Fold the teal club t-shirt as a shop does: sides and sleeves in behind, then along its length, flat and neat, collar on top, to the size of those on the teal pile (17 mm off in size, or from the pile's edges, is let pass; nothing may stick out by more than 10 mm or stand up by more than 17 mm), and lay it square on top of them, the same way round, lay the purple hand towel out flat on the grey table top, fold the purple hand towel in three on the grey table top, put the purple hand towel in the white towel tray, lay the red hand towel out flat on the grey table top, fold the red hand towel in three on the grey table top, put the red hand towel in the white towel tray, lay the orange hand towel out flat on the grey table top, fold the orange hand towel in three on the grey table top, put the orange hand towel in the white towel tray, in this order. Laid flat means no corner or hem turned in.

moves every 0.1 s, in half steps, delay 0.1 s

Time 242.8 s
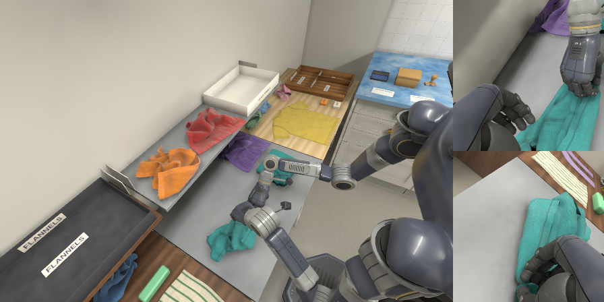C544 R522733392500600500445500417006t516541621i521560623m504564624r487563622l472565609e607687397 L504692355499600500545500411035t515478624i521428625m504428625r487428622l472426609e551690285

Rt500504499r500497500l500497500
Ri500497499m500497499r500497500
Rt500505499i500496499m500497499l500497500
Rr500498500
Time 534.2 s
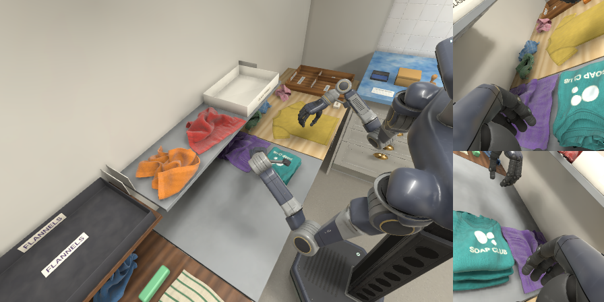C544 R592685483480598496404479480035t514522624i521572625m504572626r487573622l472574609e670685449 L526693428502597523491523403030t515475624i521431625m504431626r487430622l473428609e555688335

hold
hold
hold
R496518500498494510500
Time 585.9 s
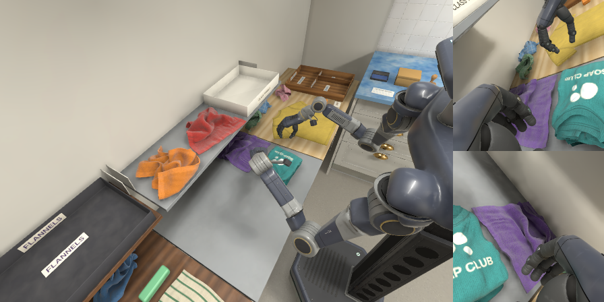C544 R571701488487599501402487515035t515522624i521572625m504572625r487573621l473574609e660688448 L526691426502597522491522403030t515476624i521431625m504430625r487430622l472428610e555688335

R534482532502500504500
hold
hold
hold
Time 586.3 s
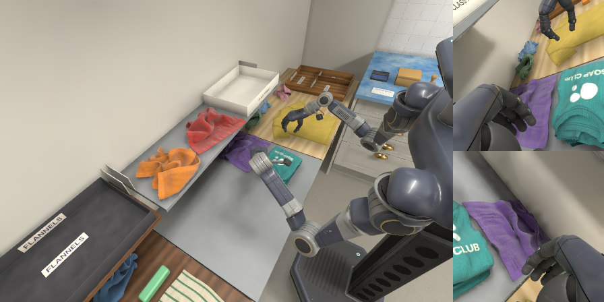C544 R573700491486599502402486514035t515522624i521572625m504572625r487573621l473574609e662687449 L526691426502597522491522403030t515476624i521431625m504430625r487430622l472428610e555688335

hold
R482504506498504500500 L490514522498488496500
R462510516496508500500 L480530546496474494500t500501500i500499500
R454516518496508500500 L476538554496470492500
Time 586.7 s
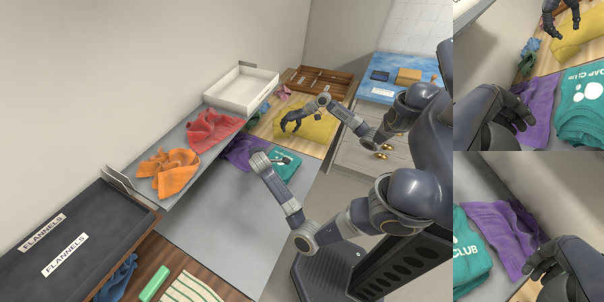C544 R569701492486599500403486518035t515522624i521572625m504572625r487573621l473574609e660686451 L524695431503598521500521402030t515476624i521431625m504430625r487430622l472428610e554687337

R458520518496508500500 L478538552496470492500t500501500i500499500m500499500r500499500l500499500
R462522514494508500500 L480538546496470492500
R466522512494508500500t501501500r500499500 L482538540496470492500t500501500i500499500
R468524512496508500500i500499500m500499500 L482538536496470494500
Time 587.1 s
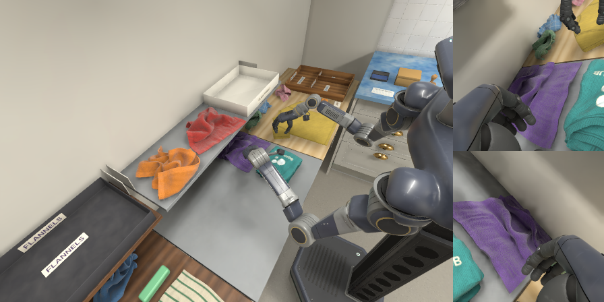C544 R560706496487599497404488524035t515522624i521572625m504572625r487573621l473574609e654684455 L519704442505598518524516404032t515477624i521430625m504430625r487429622l472427610e554685343

R468526512496510502500 L484540534496470494500t500501500m500499500r500499500l500499500
R472528510496510502500e482492512 L486542530496470492500
R474530510496508500500t500499500 L488540526498472494500
R478534508498504500500 L490540522498482496500
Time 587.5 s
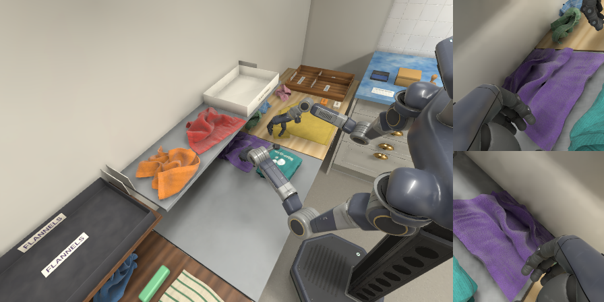C544 R553713499486599494405489531033t515523624i521571625m504571625r487572621l473574609e651683457 L516713449507598516545511411033t515477624i521429625m504429625r487428622l472426610e555684348

R480536506 L492544518
R480540504 L492544516
R482544504 L492544514
R486548504 L494546510
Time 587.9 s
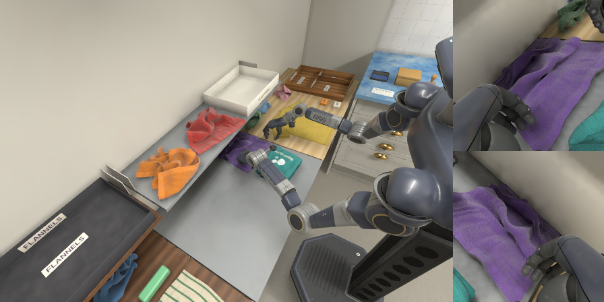C544 R549722501486599493406489531034t515522624i521571625m504571625r487572621l473574609e647683457 L514723453508599515547510413034t515477624i521429625m504429625r487428622l472426610e555682352

R488548504 L496544508
R494530500 L500526504
L500506498
hold
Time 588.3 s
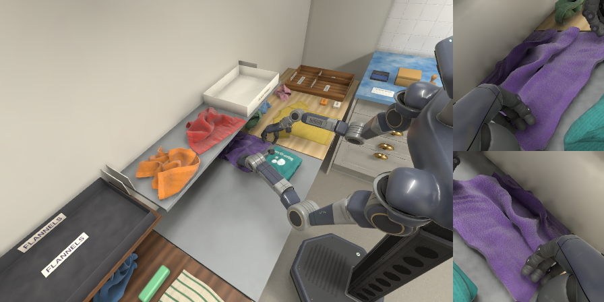C544 R547730502486599494406489531034t515522624i521571625m504571625r487572621l473574609e645683457 L513730455508599515547510412034t515477624i521429625m504429625r487428622l472426610e555682353

hold
R500498498
hold
R500502498 L502504500
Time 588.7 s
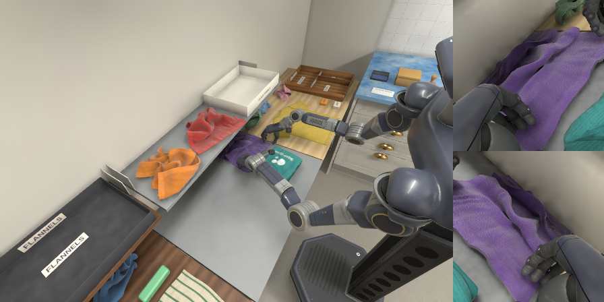C544 R547729502486599494406489531034t515522624i521571625m504571625r487572621l473574609e645683457 L513730455508599515547510413034t515477624i521429625m504429625r487428622l472426610e555682353

R500512498 L502512500
R500518496 L502518500
R502518496 L502518500
R502514498 L502514500
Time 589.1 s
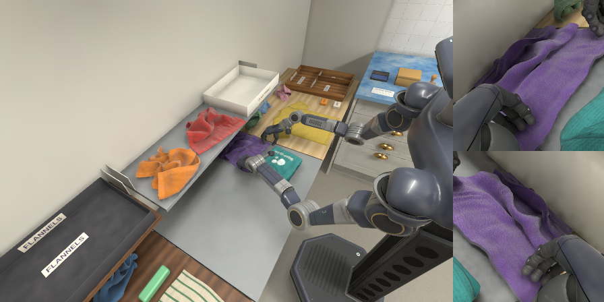C544 R547733502486599494406489531034t515522624i521571625m504571625r487572621l473574609e644683456 L513733455508599515547510412034t515477624i521429625m504429625r487428622l472426610e555682354

R500510498 L500510500
R500506498 L500506498
hold
hold
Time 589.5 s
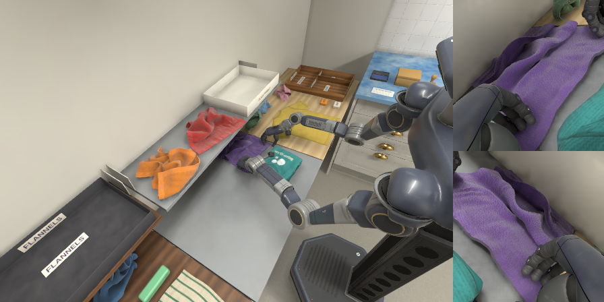C544 R547734502486599494406489531034t515522624i521571625m504571625r487572621l473574609e644683456 L513734455507598516547510413034t515477624i521429625m504429625r487428622l472426610e555681354

hold
Rt500501500r500495500l500494500 L502504498t500498500r500505500l500505500
Rt500507499i500497500m500498500 Lt501492499i500503500m500501500
Rt501514497i499493499m500497499 Lt501485497i500507499m500503499
Rt501518496i499491498m500495499r500498500 Lt502482496i499509498m500505499r500503500l500502500
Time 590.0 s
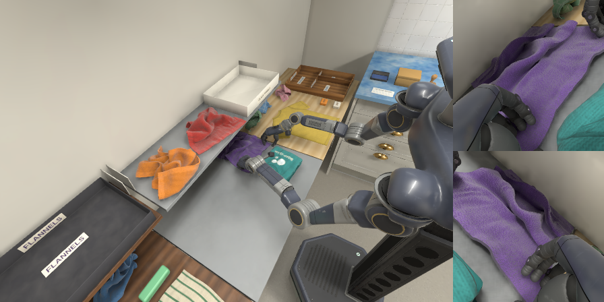C544 R547735502486599494406489531026t516528623i521568625m504570625r487567621l472569609e644683456 L513735455507599515547510413025t516470623i521432625m504430625r487432622l472431610e555681354

Ri500493498m500495499r500497500l500498500 Lt500492498i500505499r500503500l500503500
R502498496t499490503i500505501m500501501r500503500l500503500 Lt500501500i500501500r500504500l500503500
Rm500503502r500504500 Lt499506502m500501501l501503500
Ri500506502m500504502 Lt499506502i500498501r500503500l501502500
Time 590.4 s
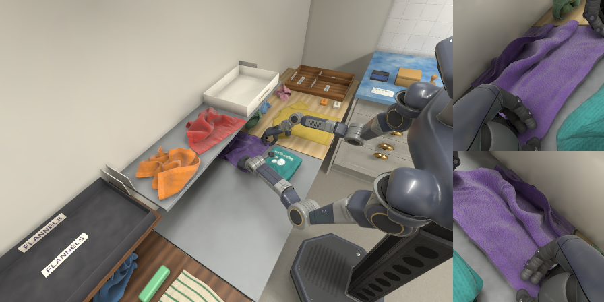C544 R547735502486599494406488531023t515530623i521568625m504568625r487568621l472570610e644684456 L513735456507599516547510413015t516464622i521437624m504433624r487436622l472434610e555682354

Rm500503501 Lt499505502l500502500
Rt500498500m500501500r500498500l500498500
Rt500498501i500498500m500499500r500498500l500499500 L500502496500500500500t500503501r500500499l500499500
Rt500500501i500496500m500496500r500497500l500497500 Lr500498499l500497500
Rt500503499i500497499m500498499r500495500l500495500 Lt500503501r500497500l500496500
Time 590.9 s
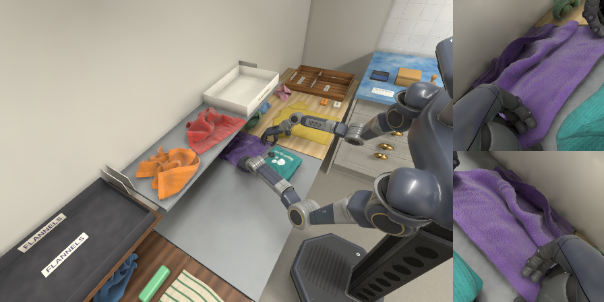C544 R547734502486599494406488531025t515528624i521568626m504569626r487568621l472570610e644683456 L513735455507598516547511413020t515469624i521435625m504434625r487437621l472435610e555682354

Rt501511498i500494499m500496499r500495500l500494500 Li500499501r500497500
Rt499500500i500499500m500498500r500501500l500500499 Lt500503501m500501501
Ri500501500m500500501r500499500l500500499 Lt500504501
Rt500501500i500498500m500498500r500496500l500497500
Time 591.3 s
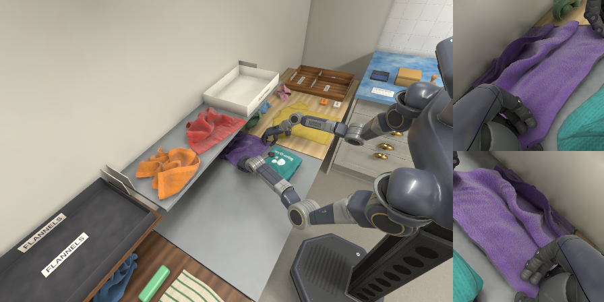C544 R547735502486599494406488531019t515531624i521565625m504566625r487565621l472566609e644684456 L513734456507598516547511413021t515470624i521434626m504434625r487434621l472432610e555682354

Rt501509498i500494499m500497499 Lt500499500i500503499r500506500l500506500
Rt501515496i500491498m500496499 Lt500494499i500505499m500501500r500507500l500507500
Rt501511497m500496499r500498500l500498500 Lt501490497i500506498m500502499
Rt500503499i500498499r500498500l500498500 Li500504499
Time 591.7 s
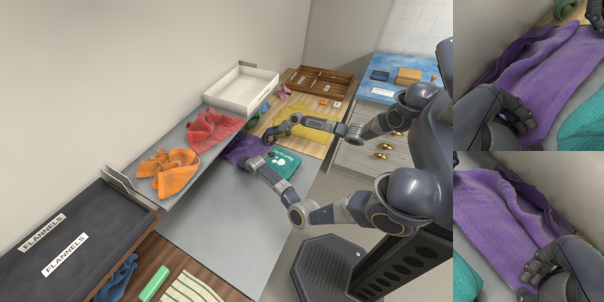C544 R547735502486599494406489531003t516542621i521558624m504562624r488560621l472562609e644684456 L513735455507598516547511413014t516466623i521439625m504435625r487440621l472438610e555682354

Ri500499500r500498500l500497500 Lt501490497i500505499m500503499
Rr500498500 Lt501490497i500506499m500504499
Rt500505499i500496500m500497500 Lt500491497
Rt500507498i500495499 Lt500492497i499506498m500503499r500502500l500502500
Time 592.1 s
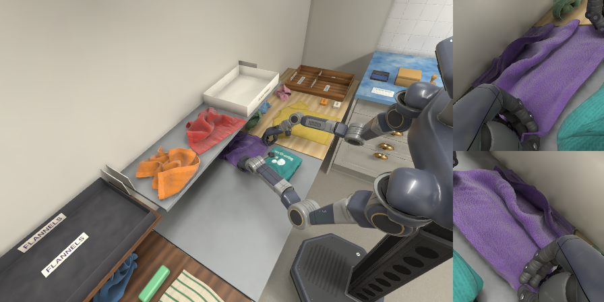C544 R547735502486599494406489531002t516542621i521557624m504561624r487558621l472559609e644684456 L513735455507598516547511413003t516458621i521442624m504438624r487440621l472439610e555682354

Rt501508497i500495498m500496499r500499500l500499500 Lt500492497m500503500r500503500
Rt500508497i500494498m500495499r500498500l500498500 Lt501492497
Li500507498m500503500
Lt501491497l500501500
Rt500506498r500498500l500499500 Lr500501500
Ri499495499m500495499l500499500 Li500508498r500502500l501502500
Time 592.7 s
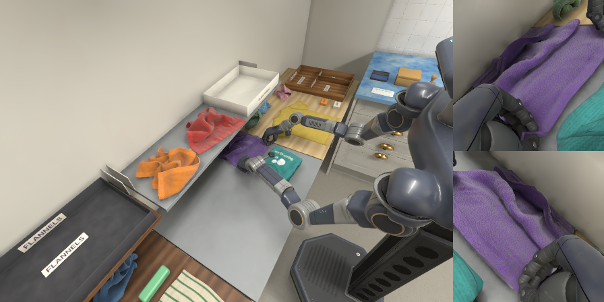C544 R547734502486599494406488531000t516546621i521554624m504559625r487554622l472557609e644684456 L513735455507598516547511413001t516458622i521442625m504441624r487444622l472442610e555682354

Rt500507497 Lt501490496m500503499
Rm501495498r500499500l500499500
Rt501508497i500494497m501495498r500499500l500498500 Li499509497
Rr500499500 Lr500501500l500501500
hold
hold
Ri499493498 Lm501503499r500501500
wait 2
R502498498m500495498r500499500 L502500496
R502488498502500506500 L502490496504498502500
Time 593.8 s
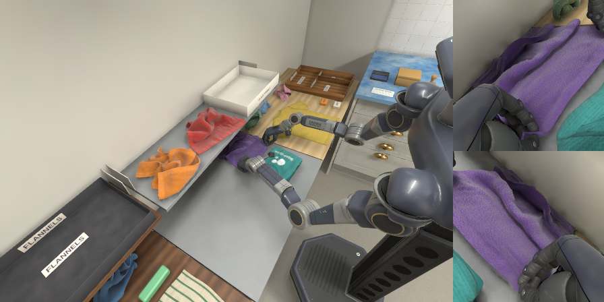C544 R547734502486599494406488531000t516546621i521555625m504559625r488553622l472555609e644684456 L513735455507598516547511413000t516458622i521442625m505442624r487445622l473444610e555682354

R504476496504500512500 L504476494510496506500
R504466496504500514500t501508497m500495498 L504466492512496510500t500492498i499508498m500501500
R504464496504500514500 L504464492512498510500t500497500i499505499m499499501e506514476
R504466498506500512500 L504466494512498508500t500499500r500501500l500501500
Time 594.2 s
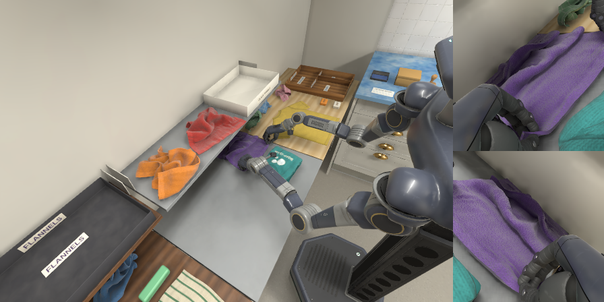C544 R547729502478597496407480531000t516546621i521554625m504557625r488552622l472555609e647686453 L513729455501597522548519415000t516457622i521442626m505443624r487445622l473444610e558686349

R504468498504500512500i499493497l501499500 L504470496512496508500t500498499m500501500r500502500
R502468498504500514500t501508497e514506492 L502468496512496510500l500502500
R504468496504500514500e514506492 L504468494512498508500
R504468494504500514500e512506488 L504468494512498508500
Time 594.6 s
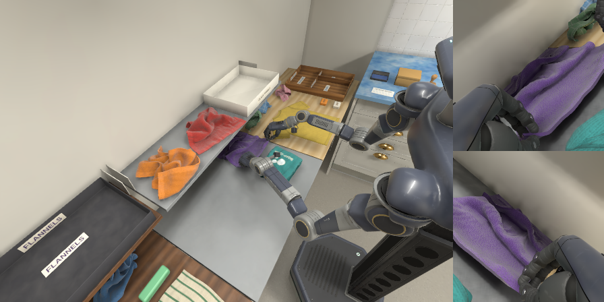C544 R547722502468595500409470530000t515547621i520555625m504557625r488552621l473554609e651688450 L514722455494595531549530418001t515459622i521442626m504443625r487447622l473445610e561689345

R504470496504500512500i500492497r500499500 L504470494512496508500
R502482498504500508500m501495498 L502482494
L502494498502500502500
hold
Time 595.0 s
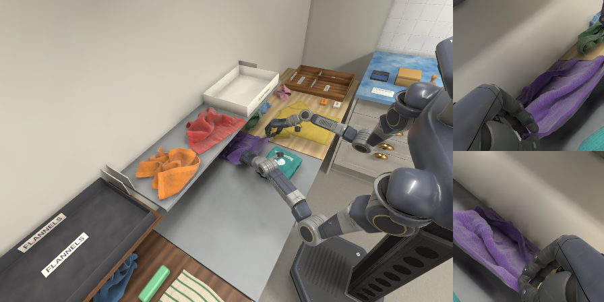C544 R548717502461592502412462529000t516547621i521555625m504557625r488551622l473554609e652689448 L514718454490592537549537421001t515458622i521442626m504443625r487447622l473446610e563690343

hold
hold
hold
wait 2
R504480496502500506500 L504480494506498504500
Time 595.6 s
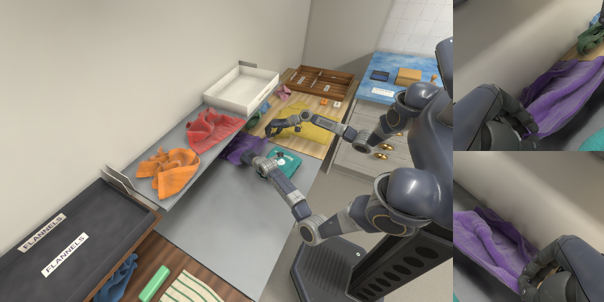C544 R548718502461592502412462529000t516547621i521555625m504557625r488551621l473554609e652689448 L514718454489592537548537421001t515458622i521442626m504443625r487447622l473446610e563690343

R506460494506502512500 L506462492510496508500
R506452494508502514500 L508454490512496510500
R506454494508502514500 L510454492514496512500
R506454494506500514500 L510454492514496512500
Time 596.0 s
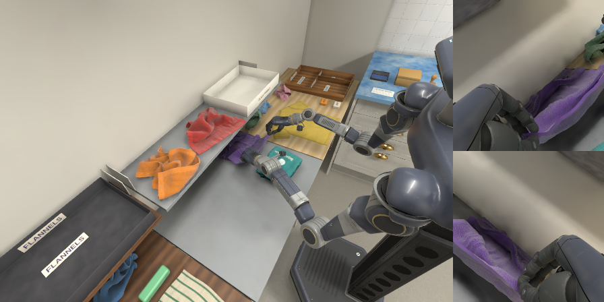C544 R548710501454588506416454528000t516547621i521555625m504557625r488551621l473554609e654691444 L515710453483588543548546425001t515458622i521442626m504443625r487447622l473446610e567692341

R506456494506500516500 L508456492512496510500
R506454494508502516500 L508456494512494510500
R506454494508502514500 L508454494512494510500
R506454494506500512500 L508452492512496510500
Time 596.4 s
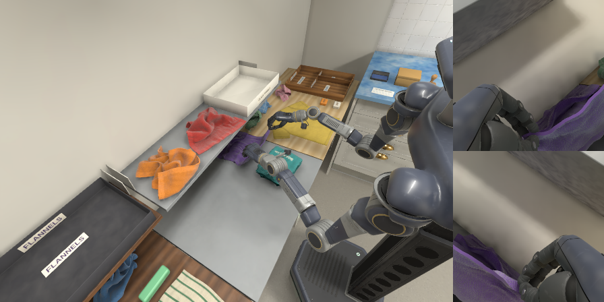C544 R549700501444582511422443526000t516547621i521555625m504557625r488551621l473554609e655693440 L517700453474582551546557432001t515458622i521442626m504443624r487447622l473446610e571694339

R506452494506500514500 L506454490512496508500
R504452492506500514500 L506454492510496508500
R504452492504502512500 L506454492510496510500
R504452492504502512500e506500500 L506452490510496510500
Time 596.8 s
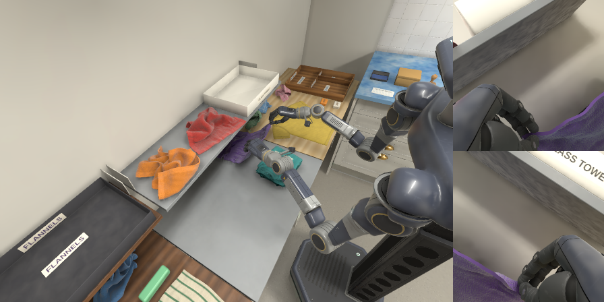C544 R550689500436575515428435524000t516547621i521555625m504557625r488551621l473554609e655693438 L518689452467576556544565438001t515458622i521442626m504443624r487447622l473446610e574695338

R504452490506500514500 L504452490510496508500
R504450490506500514500 L504452490510496508500
R502452488506502512500 L504452488512496510500
R502452488506502512500 L502450488512496510500
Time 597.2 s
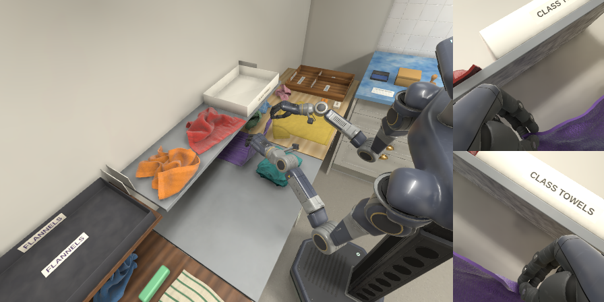C544 R550678498429568518435427522000t516547621i521555625m504557625r488551621l473554609e656694437 L518679450460569561541573445001t515458622i521442626m504443624r487447622l473446610e576696338

R502450488506500512500 L502450488510496508500
R502450488506500514500 L502450488510496508500t501497500
R500454488504500512500 L502454488510496508500
R500470490502500508500 L502472492506498506500
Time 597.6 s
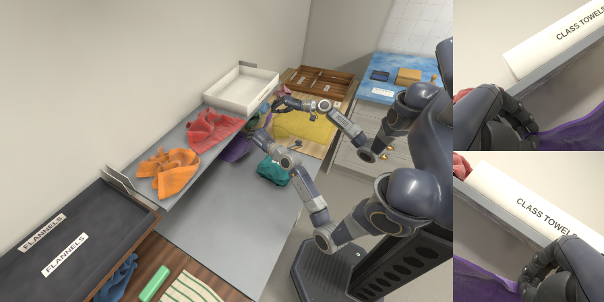C544 R550668496423560521443420519000t516547621i521555625m504557625r488551621l473554609e655694437 L518668448454561565538579452000t515458623i521442626m504443624r487447622l473446610e576696338

L502490496i500505498
Li500506498m500501500r500501500
Lt501496499
hold
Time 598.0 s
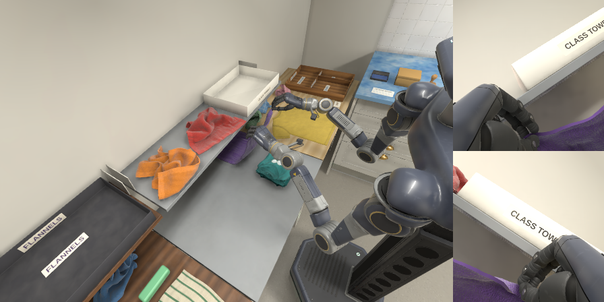C544 R550665496422558522444419518000t516547621i521555625m504557625r488551621l473554609e655694437 L518665448452559565537581454000t515458623i521443625m504443625r487448622l473446610e576696338

R502498498
hold
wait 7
R502478490502502504500 L500478490504498504500
R502458486504502508500 L500458484508498506500
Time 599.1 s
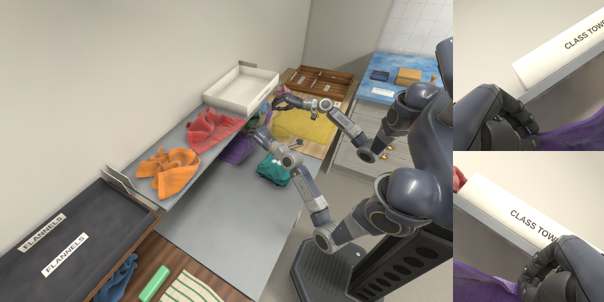C544 R550665496422558522445419519000t516547621i521555625m504557625r488551621l473554609e655694437 L518665447452559565536581454000t515458623i521443626m504443625r487448622l473446610e576696338

R500452482506502510500 L502452482508498508500
R500452482506502510500 L500454482508496508500
R500454482504502510500t501509497 L500454484508496508500
R498454484504500510500m500495498 L498454484510496508500
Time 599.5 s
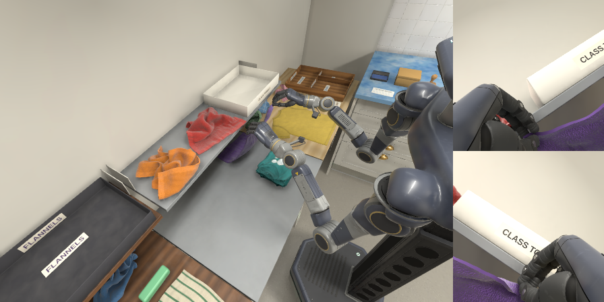C544 R550654493418551525451414516000t515547621i521555625m504557625r488551621l473554609e654694437 L518655444447552567533585460000t515458623i521443626m504443625r487448622l473446610e576695339

R498456484504500510500 L496456484510496508500
R498456484504502512500i499491497m500494498l500499500e498496510 L496456484508496508500
R496456482506502512500t502509496r500499500 L496456482508496508500
R494458482506502510500 L496458482508498506500
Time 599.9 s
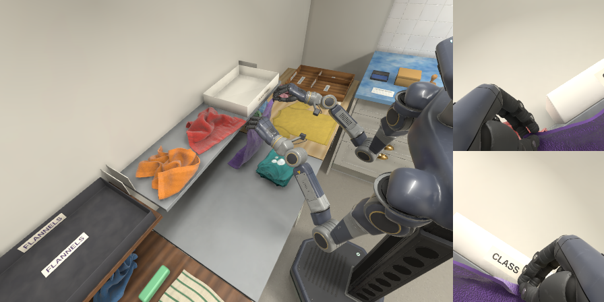C544 R549643490414543528459410514000t515547622i521555625m504556626r488551622l473553609e654693439 L517644441442543569528590467000t515458623i521443626m504443625r487448622l473446610e575695340

R492458482t502510496i499490497l500499500 L494458484506498504500
R492458484502500504500r500499500 L490460484504498504500
R490460484502500504500i499490496m501494497 L490458484
R490458482500500504500r500499500l500499500 L490460482502500502500
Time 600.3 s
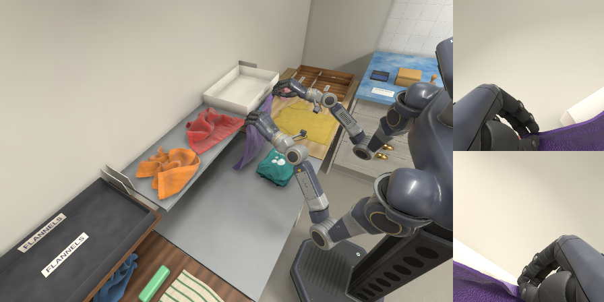C544 R547636487413540529462408512000t515547622i521554626m504556626r488550622l473552609e650692443 L515636438440539570526592470000t515458623i521443626m504443625r487448622l473446610e572694342

R488460482500500504500t502511495 L488460482
R488460482502500504500 L488462482502498502500
R488462482 L488462482504498502500
R490462482502500504500 L488462482504500502500
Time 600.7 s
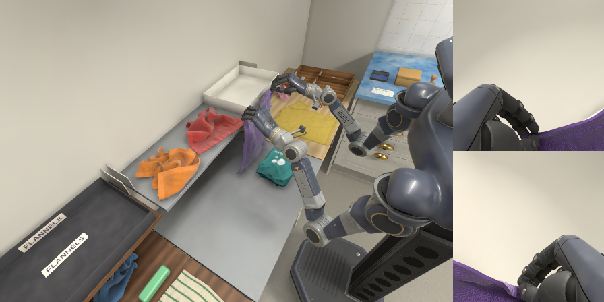C544 R544627484412537529465407512000t515547622i521554625m504556625r488549622l473551609e645690447 L512627435439538570525593471000t515458623i521443626m504443625r487448622l473446610e567692344

R490462482 L488462482502500502500
R488462482 L490462482502500502500l500501500
R490462482500500504500 L490464482502498504500
R492464482502500504500 L492464482502498504500
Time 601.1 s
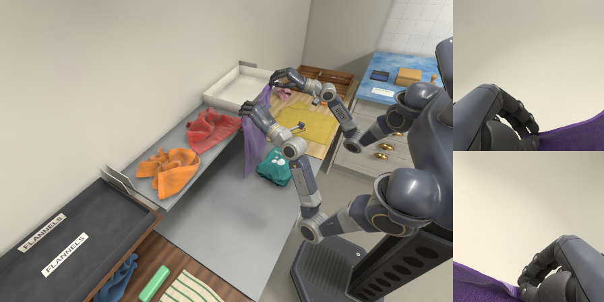C544 R541619480411535529466406511000t515547622i521554625m504556625r488549622l473551609e640687450 L509619432438536570523593473000t515458623i521443626m504443625r487448622l473446610e562689346

R492464484 L492464482e470484504
R492466484500500502500 L492464484502500500500
R492466484 L492464484
R492464482502500502500 L494466484502500502500
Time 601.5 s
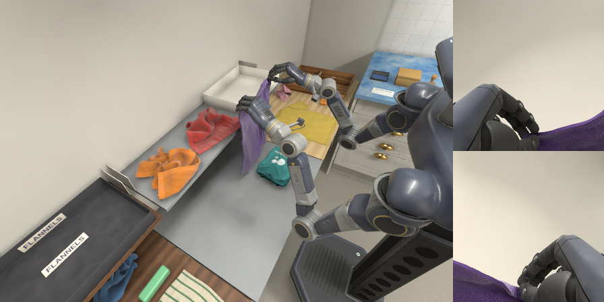C544 R539611477410534529468406511000t515547622i521554625m504556625r488549622l473551609e634684453 L507611429438534570523594474000t515458623i521443626m504443625r487448622l473447610e556685348

R494464484 L494466484
R494466484500500502500 L494466484
R494468484 L492466484502500502500
R494468486 L492468484
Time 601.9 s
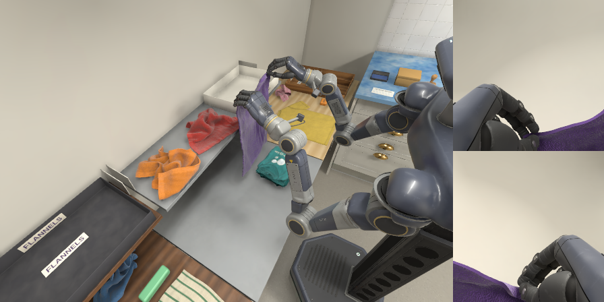C544 R537604474410533529469405510000t515547622i521554625m504556625r488549622l473551609e628680456 L505604426437533571522594475000t515458623i521443626m504443625r487448622l473447610e551681349

R494468486502500502500 L494468484502500500500
R494468486 L496468486
R494468486500500502500 L494470486502500502500
R496470486 L494470486
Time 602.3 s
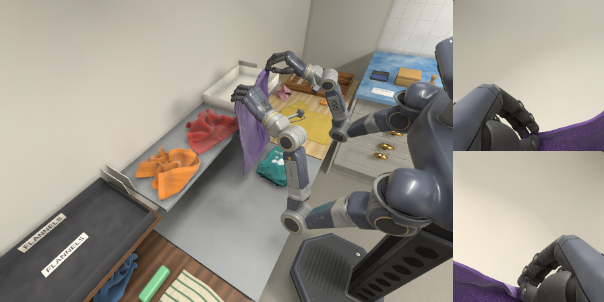C544 R536597471410531530470405510000t515547622i521554625m504556625r488549622l473551609e623675459 L504597423437532571521595476000t515458623i521443626m504443625r487448622l473447610e546677350

R498482490
L500494496
hold
hold
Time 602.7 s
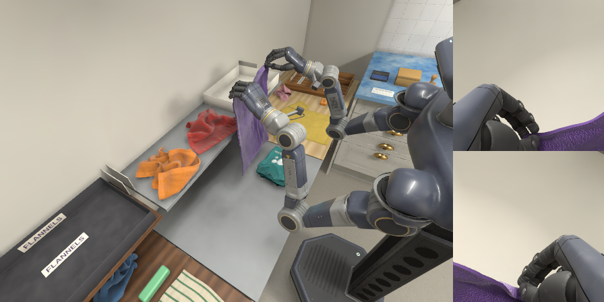C544 R535594470410531530470405510000t515547622i521554625m504556625r488549622l473551609e621674459 L503594422437531571521595477000t515458623i521443626m504443625r487448622l473447610e545676351

hold
hold
hold
hold
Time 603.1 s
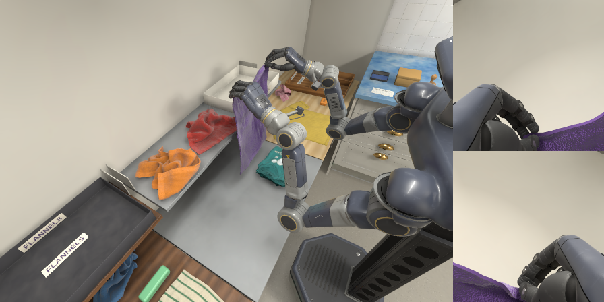C544 R535594470410531530470405510000t515547622i521554625m504556625r488549622l473551609e621674459 L503594422437531571520595477000t515458623i521443626m504443625r487448622l473447610e545676351

hold
hold
B497503500
B490511500
